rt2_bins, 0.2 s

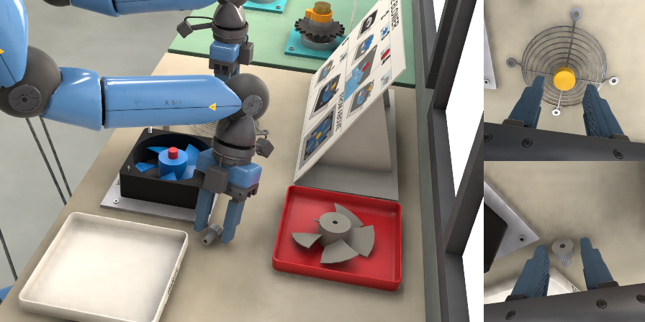R 441 -168 23, -16 -27 -95, 87 -50 0, 41. L 453 186 74, 0 0 -100, 29 96 0, 50. Base. Camera 435 -988 746, 4 81 -58, 100 -1 6

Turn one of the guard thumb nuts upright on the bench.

0 128 128 124 128 128 128 145 128 128 128 128 128 128 120 128 128 128
